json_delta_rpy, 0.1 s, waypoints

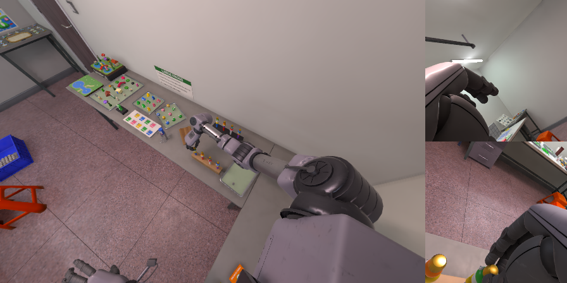R 532 -344 165, 0 0 -100, 35 94 -1, 8, tips 14 35 124, 21 59 125, 5 57 126, -11 40 61, -27 38 56. L 444 257 384, 75 26 -61, -59 -17 -79, 96, tips 15 12 123, 26 -105 124, 5 -106 125, -16 -106 122, -40 -102 103. Base. Camera 197 -56 983, 28 -42 -87, -83 -55 0

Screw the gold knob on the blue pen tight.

{"right": {"position": {"x": -0.7, "y": -0.5, "z": -1.0}, "rotation": {"roll": 0.4, "pitch": -0.1, "yaw": -49.4}, "grip": 0.00, "thumb": {"thumb_x": 2.1, "thumb_y": 14.7, "thumb_z": -4.9}, "index": {"index_x": -1.0, "index_y": -8.0, "index_z": -3.0}, "middle": {"middle_x": 0.0, "middle_y": -7.2, "middle_z": -3.1}, "ring": {"ring_x": 0.0, "ring_y": 0.0, "ring_z": -3.0}, "little": {"little_x": 0.0, "little_y": 1.0, "little_z": -2.9}}, "left": {"position": {"x": -0.8, "y": 0.0, "z": -0.1}, "rotation": {"roll": -0.2, "pitch": 0.4, "yaw": 0.0}}, "base": {"forward": -0.2, "left": -0.2, "turn_left": 0.0}}
